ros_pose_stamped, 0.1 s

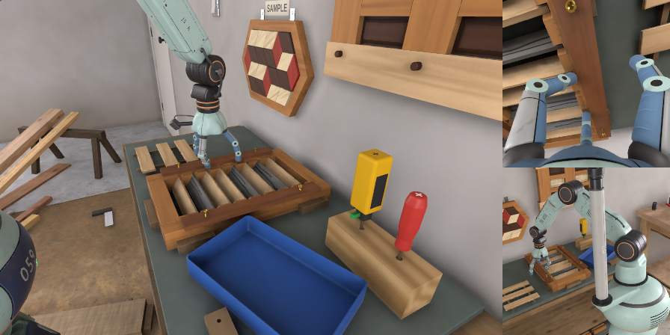R 490 241 840, 0 4 -100, 70 72 3, 103, tips 0 -25 147, 66 38 147, -66 39 147. Base. Camera 268 -468 1207, 39 79 -47, 90 -44 0
pose: {position: {x: 0.4903, y: 0.2410, z: 0.8398}, orientation: {x: -0.377, y: -0.926, z: -0.018, w: 0.005}}
gripper: {position: 0.1026}
thumb: {thumb_x: 0.0000, thumb_y: -0.0246, thumb_z: 0.1466}
index: {index_x: 0.0663, index_y: 0.0380, index_z: 0.1470}
middle: {middle_x: -0.0664, middle_y: 0.0387, middle_z: 0.1467}
base: {forward: 0.0000, left: 0.0000, turn_left: 0.000}

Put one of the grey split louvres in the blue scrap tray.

pose: {position: {x: 0.4905, y: 0.2370, z: 0.8448}, orientation: {x: -0.377, y: -0.926, z: -0.018, w: 0.005}}
gripper: {position: 0.1029}
thumb: {thumb_x: 0.0000, thumb_y: -0.0242, thumb_z: 0.1470}
index: {index_x: 0.0663, index_y: 0.0379, index_z: 0.1470}
middle: {middle_x: -0.0656, middle_y: 0.0388, middle_z: 0.1469}
